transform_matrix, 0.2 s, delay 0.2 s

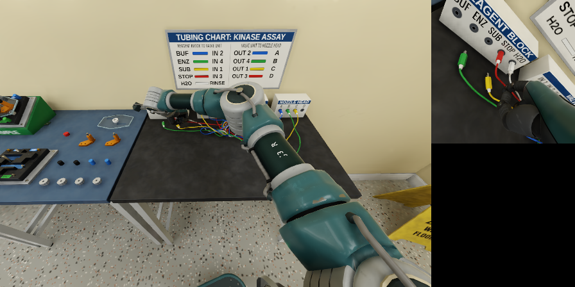R 716 -66 52, -15 -12 -98, 88 -48 -7, 0, tips 33 78 94, 28 110 121, 5 40 64, -10 37 59, -22 37 54. Base. Head -20 46. Camera 131 -30 540, 65 -24 -72, -34 -94 0
matrix: 0.461 0.875 -0.147 0.716 0.870 -0.479 -0.122 -0.066 -0.177 -0.071 -0.982 0.052; gripper: 0.000; thumb: 0.033 0.078 0.094; index: 0.028 0.110 0.121; middle: 0.005 0.040 0.064; ring: -0.010 0.037 0.059; little: -0.022 0.037 0.054
base: 0.000 0.000 0.000
head: -0.351 0.803

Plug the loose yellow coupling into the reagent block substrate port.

matrix: 0.461 0.876 -0.145 0.720 0.870 -0.478 -0.122 -0.066 -0.176 -0.070 -0.982 0.042; thumb: 0.033 0.079 0.095; index: 0.028 0.109 0.121; ring: -0.010 0.038 0.059
